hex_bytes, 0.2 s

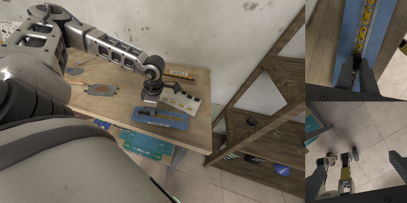R 426 193 6, 0 100 0, 78 0 -63, 110. L 3 379 288, 0 100 0, -20 0 -98, 13. Base. Head 39 48. Camera 429, 0 74 67, 100 0 0

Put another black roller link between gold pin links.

800800800800800800000800800800800800800FFF800800800800800
